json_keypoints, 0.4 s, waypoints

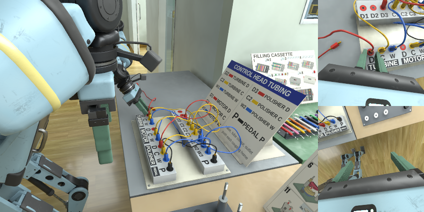R 299 -382 311, 0 0 -100, 0 -100 0, 110. L 449 122 66, 55 -19 -81, -33 -95 -1, 23. Base. Camera 326 -694 525, 20 86 -47, 98 -22 1
{"right": {"points": [299.4, -381.8, 430.7, 299.5, -316.5, 310.9, 299.4, -446.5, 310.6]}, "left": {"points": [382.9, 144.2, 163.6, 442.1, 101.4, 66.0, 456.2, 142.5, 66.2]}, "base": [0.0, 0.0, 0.000]}

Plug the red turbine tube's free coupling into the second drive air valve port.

{"right": {"points": [299.0, -381.7, 430.9, 299.2, -316.5, 311.0, 299.1, -446.5, 310.8]}, "left": {"points": [402.8, 178.7, 237.2, 441.3, 137.5, 129.1, 460.1, 176.6, 129.6]}, "base": [0.0, -0.1, 0.000]}
